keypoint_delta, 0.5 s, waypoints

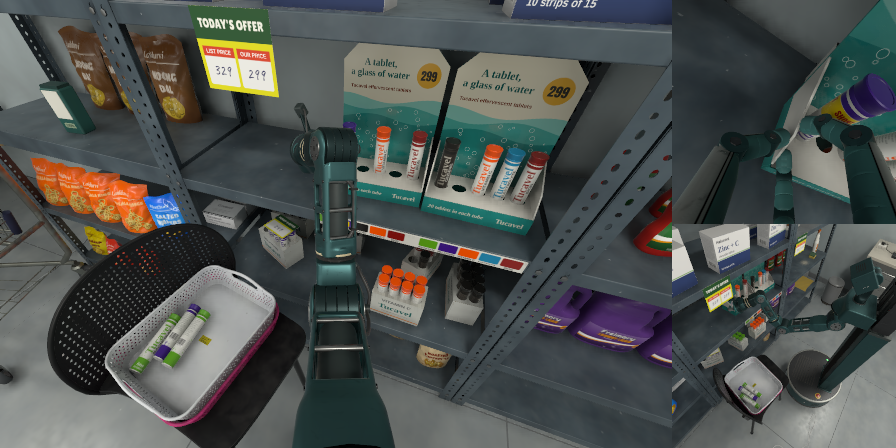R -13 367 631, 25 59 77, 95 0 -31, 20, tips 0 -1 148, 23 13 152, -24 14 153. Base. Head 9 43. Camera 851, 0 68 74, 100 0 0

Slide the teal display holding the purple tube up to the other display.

R501500500479500506517501495t500487502i505503500m491505500
